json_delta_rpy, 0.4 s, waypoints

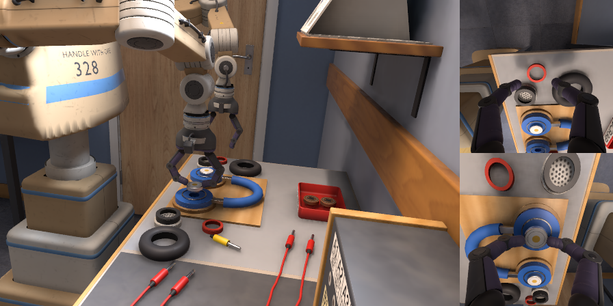R 366 -71 45, 0 0 -100, -100 0 0, 32, tips 0 -25 130, 0 24 131. L 372 233 59, 0 0 -100, 100 0 0, 51, tips 0 34 146, 0 -34 147. Base. Camera 554 -838 419, -13 93 -34, 98 16 6

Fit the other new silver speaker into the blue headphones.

{"right": {"position": {"x": -0.2, "y": 0.8, "z": -11.0}, "rotation": {"roll": -0.3, "pitch": 0.1, "yaw": -0.5}, "grip": 0.14, "thumb": {"thumb_x": 0.0, "thumb_y": 5.7, "thumb_z": -2.3}, "index": {"index_x": 0.0, "index_y": -9.0, "index_z": -3.5}}, "left": {"position": {"x": 0.0, "y": 0.2, "z": -0.1}, "rotation": {"roll": 0.1, "pitch": 0.0, "yaw": 0.5}, "thumb": {"thumb_x": 0.0, "thumb_y": -0.2, "thumb_z": 0.0}, "index": {"index_x": 0.0, "index_y": -0.6, "index_z": 0.0}}}
